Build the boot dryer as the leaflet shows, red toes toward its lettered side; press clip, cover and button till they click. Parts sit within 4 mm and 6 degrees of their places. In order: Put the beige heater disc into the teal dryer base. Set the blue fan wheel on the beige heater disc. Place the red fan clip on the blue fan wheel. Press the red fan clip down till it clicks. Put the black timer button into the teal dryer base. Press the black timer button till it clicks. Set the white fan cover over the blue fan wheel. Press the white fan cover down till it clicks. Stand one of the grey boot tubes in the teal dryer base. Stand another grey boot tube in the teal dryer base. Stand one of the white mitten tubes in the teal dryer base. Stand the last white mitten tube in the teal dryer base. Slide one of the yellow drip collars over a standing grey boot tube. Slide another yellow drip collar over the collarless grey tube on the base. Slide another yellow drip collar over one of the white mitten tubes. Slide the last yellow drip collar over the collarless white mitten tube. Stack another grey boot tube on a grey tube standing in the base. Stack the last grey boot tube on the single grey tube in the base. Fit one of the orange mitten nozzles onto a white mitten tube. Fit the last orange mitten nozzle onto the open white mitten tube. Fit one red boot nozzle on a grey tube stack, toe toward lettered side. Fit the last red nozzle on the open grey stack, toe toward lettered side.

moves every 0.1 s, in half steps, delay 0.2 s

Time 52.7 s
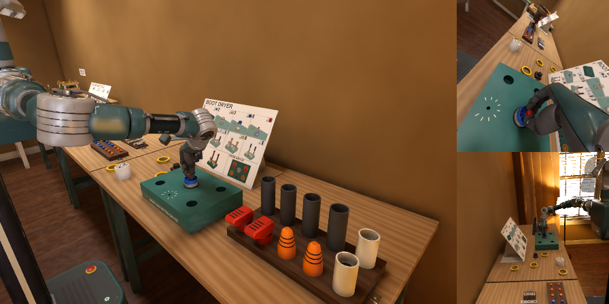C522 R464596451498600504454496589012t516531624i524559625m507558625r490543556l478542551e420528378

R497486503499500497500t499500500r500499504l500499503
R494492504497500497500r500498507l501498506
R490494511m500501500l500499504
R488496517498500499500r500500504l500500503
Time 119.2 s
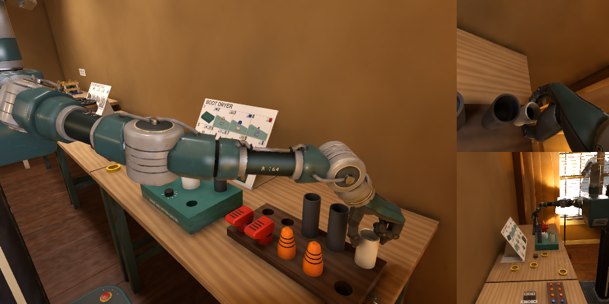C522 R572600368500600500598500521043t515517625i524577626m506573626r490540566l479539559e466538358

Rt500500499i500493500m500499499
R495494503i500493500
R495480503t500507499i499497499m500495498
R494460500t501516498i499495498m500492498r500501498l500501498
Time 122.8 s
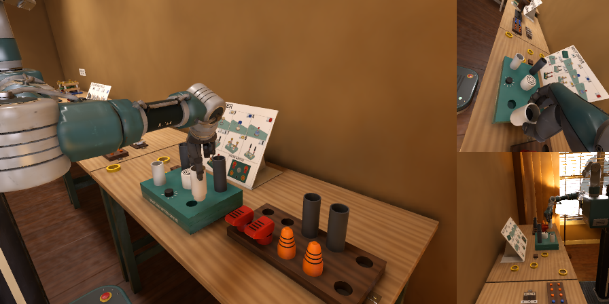C522 R476577414500600500472500596034t515519624i524569625m506568625r490543555l478542550e439521326

R473522525500484500500
R482522515500490500500t500521496i499490498
R489514507
hold
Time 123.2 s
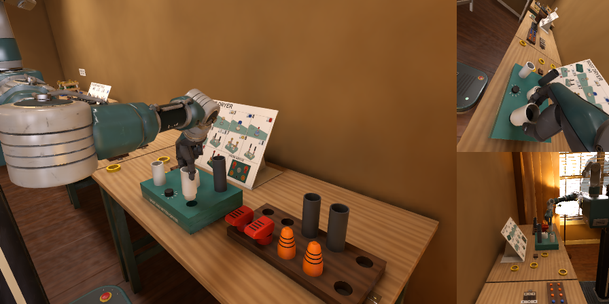C522 R468582422500600500455500589034t515519624i524569625m506568625r490543555l478542550e446523331

hold
hold
hold
hold
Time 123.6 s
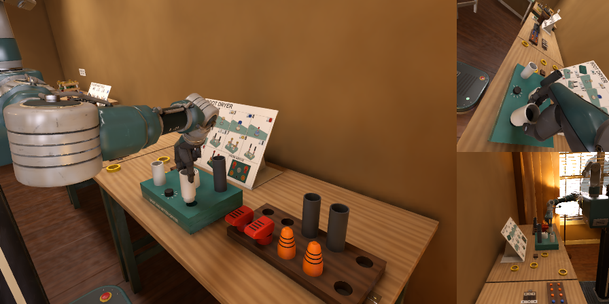C522 R467583422500600500454500589034t514519624i524569625m506568625r490543555l478542550e446523331

R500500500
hold
R500500500
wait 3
R497500503
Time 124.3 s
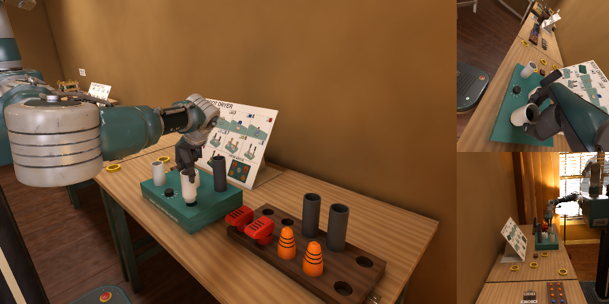C522 R468583422500600500454500589034t514519624i524569625m506568625r490543555l478542550e446523331

R498504506497500497500
R498506506
R498506506497500497500
R497508501
R497508501t502521495i498491498m500488496
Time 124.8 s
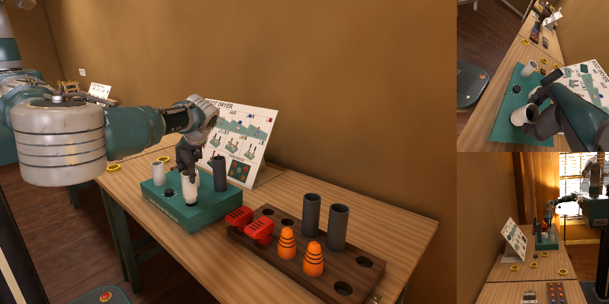C522 R468584423502600498454502589034t514519624i524569625m506568625r490543555l478542550e447524332

R498508499
R498510499
R498510499
R497510501
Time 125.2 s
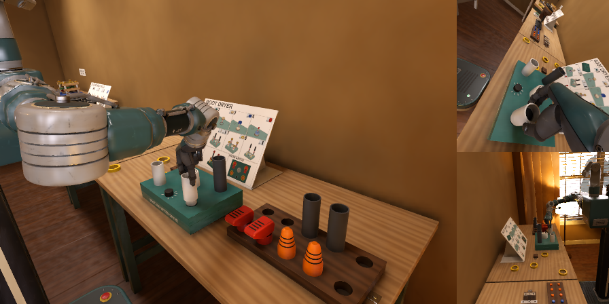C522 R468587423502600498454503589034t515519624i524569625m507568625r490543555l478542550e448524332

R497510501
R496510501
R496510501
R497508501
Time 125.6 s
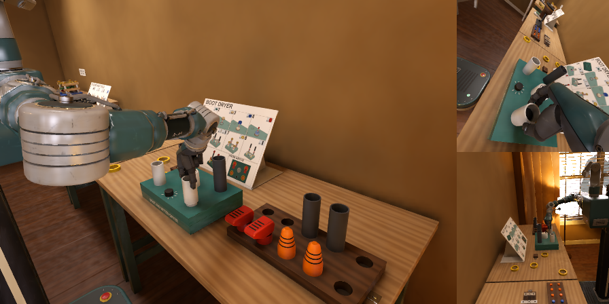C522 R468589423502600498454503589034t515519624i524569625m507568625r490543555l478542550e448524332

R498504499
hold
hold
R497498501
